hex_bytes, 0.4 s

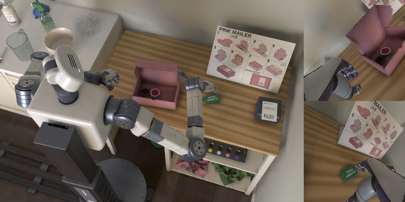R 175 1489 949, -3 100 -6, 74 7 67, 96, tips 15 -12 123, 21 105 125, 4 106 126, -12 107 122, -28 105 102. L -303 1435 1005, 6 99 9, -54 10 -84, 21, tips 15 -29 124, 21 -65 125, 4 -65 126, -13 -65 121, -28 -68 109. Base. Camera 2399, -6 85 52, 100 7 0

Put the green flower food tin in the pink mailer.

7AD9A882B79A83EB80000800800800800800800800800800800800800800800800800800800800800800C7A800800800800800800800800800800800800800800800800800800
